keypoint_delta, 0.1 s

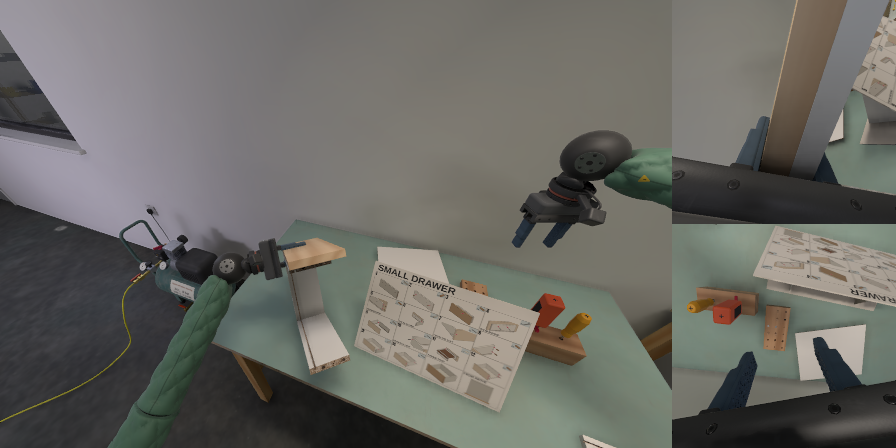R 465 379 410, 0 100 0, -100 0 0, 64. L -101 511 510, 94 1 33, 18 81 -56, 33. Base. Camera 801, 0 62 78, 100 0 0

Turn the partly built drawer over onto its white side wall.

R500500500 L495512496492470526501527493 B500500500
